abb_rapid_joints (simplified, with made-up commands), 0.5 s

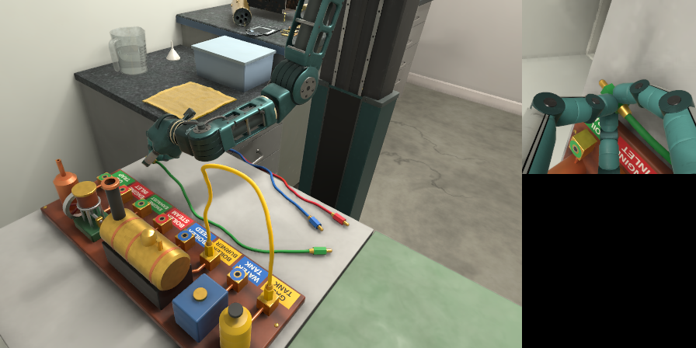R joints 5 10 71 -82 -82 -73, 447 -235 59, 12 -65 -75, 11 76 -64, 2, tips 0 0 143, 12 7 150, -12 7 150. Torso joints 833. Base. Camera 806 468 581, -59 -53 -61, -69 72 5
MoveAbsJ [5.1,10.1,71.1,-81.7,-82.2,-72.7], v10, fine, tool0;
g_MoveTo 2.0;
Set_thumb [0.0,0.3,143.0];
Set_index [11.7,6.8,150.2];
Set_middle [-12.2,7.1,150.0];
Set_torso [832.7];
Set_base [0.0,0.0,0.0];

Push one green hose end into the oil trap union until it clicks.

MoveAbsJ [9.6,16.0,76.1,-66.8,-89.7,-73.2], v150, fine, tool0;
g_MoveTo 16.3;
Set_thumb [0.0,3.3,141.0];
Set_index [-21.8,-9.2,121.2];
Set_middle [21.8,-8.0,122.0];
